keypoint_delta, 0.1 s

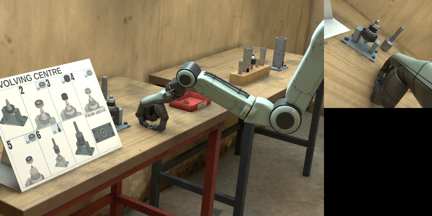R 8 682 1794, -2 100 2, -78 -3 62, 10, tips 22 34 128, 24 76 130, 8 52 86, -13 49 76. Camera 1500, 2 32 95, 100 -7 0

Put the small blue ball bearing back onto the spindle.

R499492500497501503504501498t500502500i500496499m500500496r500500498
